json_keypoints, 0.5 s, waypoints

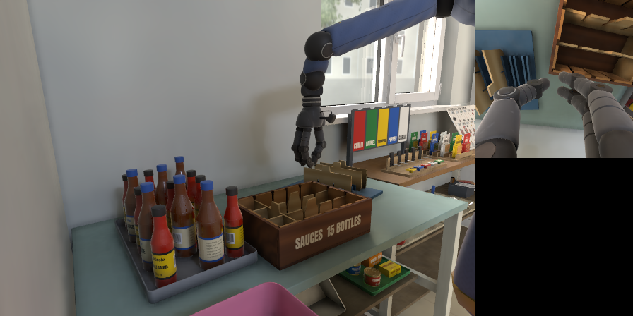R 703 -35 174, 0 2 -100, -21 98 2, 14, tips 0 -19 176, 15 17 178, -15 17 178. Base. Camera -34 571 387, 89 -41 -21, -43 -90 -4
{"arm": {"points": [703.9, -37.9, 293.6, 706.9, -51.9, 173.3, 699.8, -18.8, 174.0], "thumb": [0.0, -19.0, 176.3], "index": [15.2, 17.4, 178.1], "middle": [-15.2, 17.4, 177.8]}, "base": [0.0, 0.0, 0.000]}

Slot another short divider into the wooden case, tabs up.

{"arm": {"points": [789.7, -183.8, 280.3, 794.9, -199.7, 160.3, 785.7, -167.1, 160.4], "thumb": [0.0, -18.4, 176.3], "index": [15.2, 16.8, 178.1], "middle": [-15.2, 17.2, 177.8]}}
